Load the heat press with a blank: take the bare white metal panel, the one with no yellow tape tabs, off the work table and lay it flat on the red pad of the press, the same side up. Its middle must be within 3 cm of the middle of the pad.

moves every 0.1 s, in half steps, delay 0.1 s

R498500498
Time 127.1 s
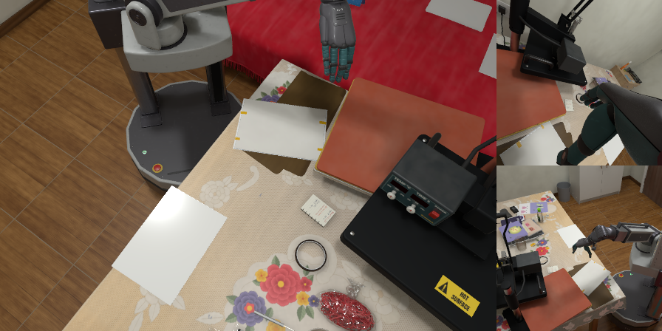C563 R552667409500600499520499402093t515490622i521603619m504605623r487605619l472601598e523629444

R498504488502504498500t500504500i500497501m500496500r500496500l500498501
R496510472504512496500t500507500i500494502m500493500r500493500l500495503
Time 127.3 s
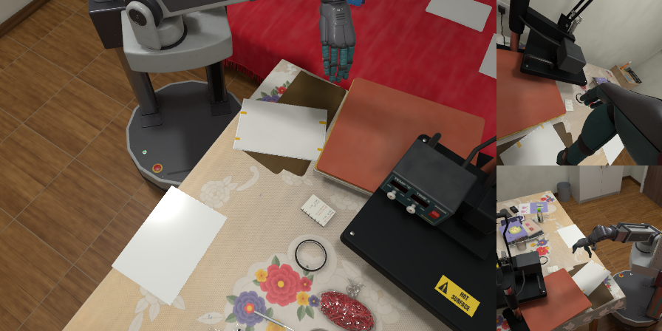C563 R552667409500600499520499402093t515490622i521603619m504605623r487605619l472601598e523629444

R495520452508520494500t500510500i500491503m500490500r500490500l500493504
R493528436510528492500t500510500i500490503m500489500r500490500l500494503
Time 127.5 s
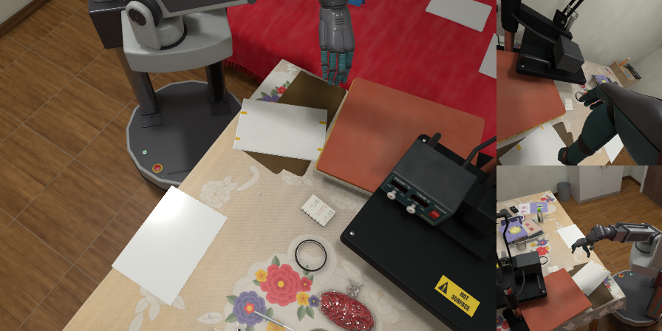C563 R552668405502600501514501401089t515495622i521599620m504600623r488600620l472598600e523630441

R489534426512534490500t500511500i500489502m500489500r500490500l501493503
R485534424512536490500t500511500i500489501m500489500r500489500l501492503
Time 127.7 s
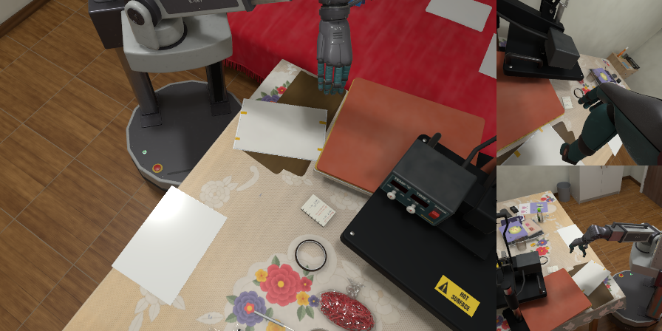C563 R552671400505600504506504400079t515500622i521594622m504595623r488595620l472595602e524632435

R483536424510534490500t500510500i500489501m500489500r500489500l501491503
R481536424508534490500t500507500i500490500m500489500r500489500l500491503
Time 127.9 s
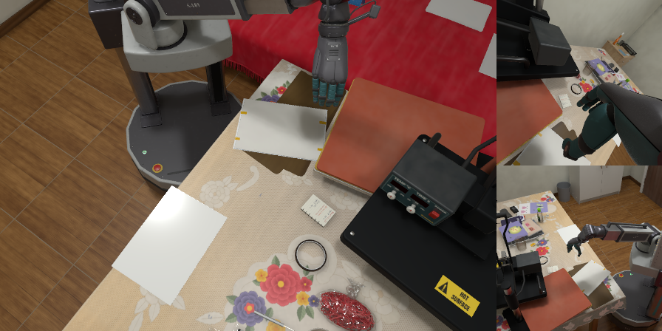C563 R550676391510599509490510401062t515509622i521585623m504586623r488586620l472589604e524634427

R477536424510536490500t500506500i500495500m500495500r500495500l500490502
R475536424510536490500t500505500m500495500r500496500l500496501
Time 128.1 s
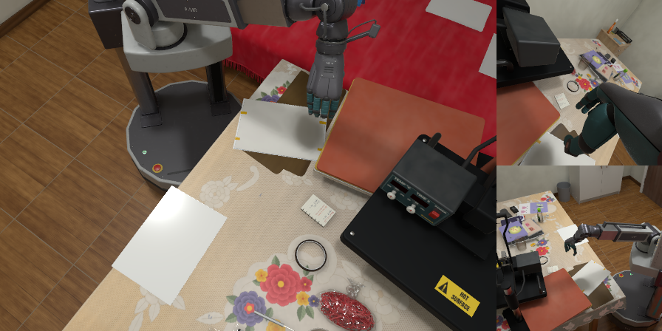C563 R549680383515598511478514403051t515513622i521579623m504579623r488580620l472583606e524636420

R471538424508536492500t500506500i500497500m500496500r500496500l500497501
R469538424508536492500t500501499i500495499l500498500
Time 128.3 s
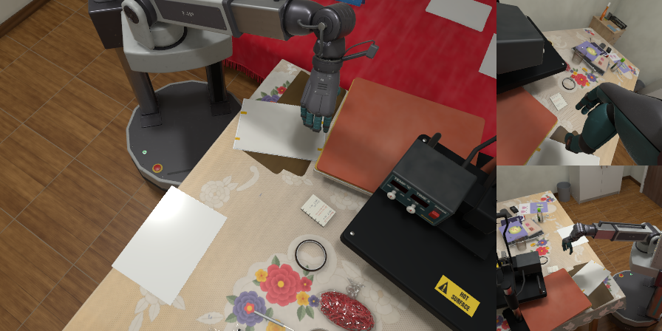C563 R546684375521597513466519408046t515516622i521578623m504577623r488578620l472579607e523639412

R465538426508536492500t501517495i499485498m500492498
R463538428508536492500t500498500i500499500m500500499l500499500
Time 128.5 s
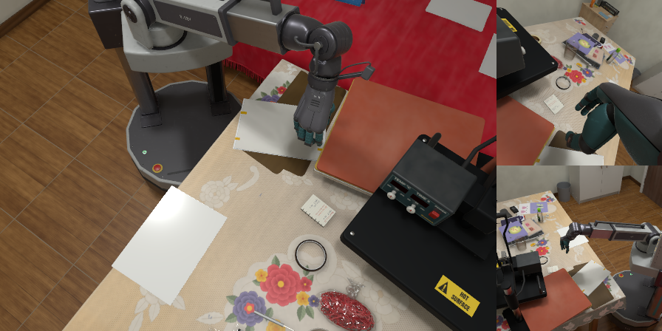C563 R543688367525596513455523414041t515519622i521574623m504575623r488576620l472578607e522642404

R459540427506536492500t500499501m500502500
R457540429506536492500
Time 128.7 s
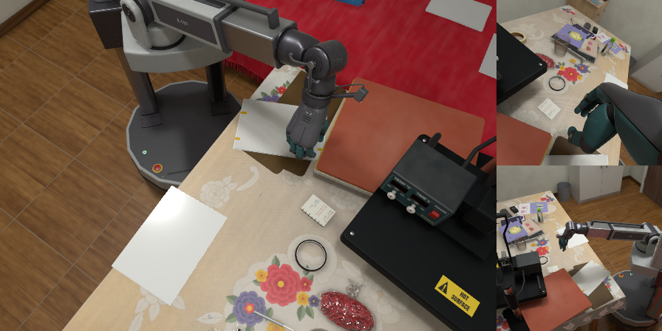C563 R540691361529595512447526419029t516526620i521568622m504572622r488575620l472577607e520645396

R455540429508536492500
R453540431508536494500l500499500
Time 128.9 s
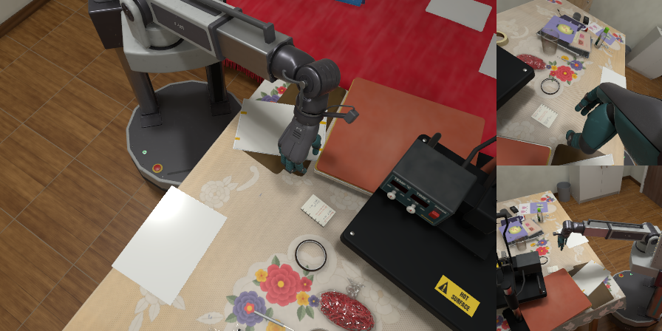C563 R535696352534593510436531430040t515520622i521574623m504575623r488575620l472577607e517648389

R451542433506536494500
R447542435506536494500
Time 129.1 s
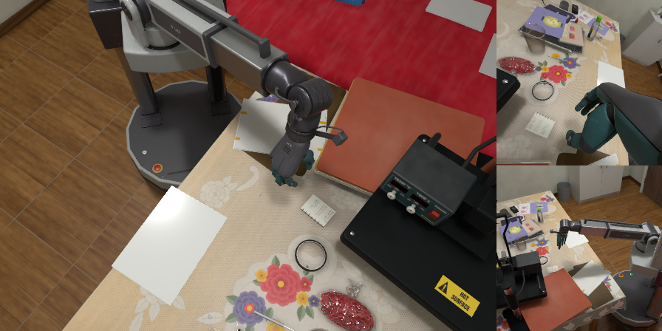C563 R531700346537592509430534438040t515520622i521575623m504575623r488575620l472577607e514651381

R445544435506536494500l500501500
R441542437506536494500
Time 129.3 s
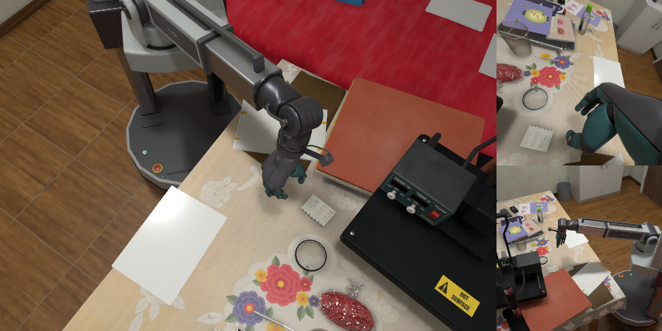C563 R524705338541591505422538451040t515520622i521575623m504575623r488575620l472576607e510655374

R439544439506536494500
R437544441506538494500l500499500
